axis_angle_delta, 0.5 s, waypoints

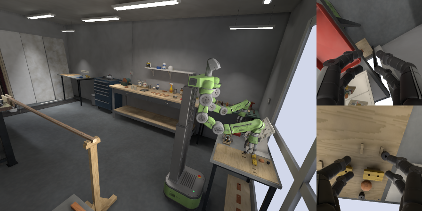R 512 -105 70, -1 0 -100, -19 98 1, 70, tips 19 -43 146, 18 43 146, -18 43 147, -18 -43 147. L 441 476 97, 0 0 -100, 54 84 0, 26, tips 18 21 146, 18 -21 147, -18 -21 147, -18 21 147. Base. Camera 278 -1432 766, -44 84 -32, 87 49 8

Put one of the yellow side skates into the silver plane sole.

right position: 6.7 -7.0 -1.4; rotation: -0.03 -0.02 -1.00 10.5; gripper: 7.1; thumb: 0.0 0.0 0.0; index: 0.0 0.0 0.0; middle: 0.0 0.0 0.0; ring: 0.0 0.0 0.0
left position: 0.0 0.0 0.0; rotation: 0.59 0.81 -0.02 0.1; gripper: 2.6; thumb: 0.0 0.0 0.0; index: 0.0 0.0 0.0; middle: 0.0 0.0 0.0; ring: 0.0 0.0 0.0
base: 0.0 0.0 0.0
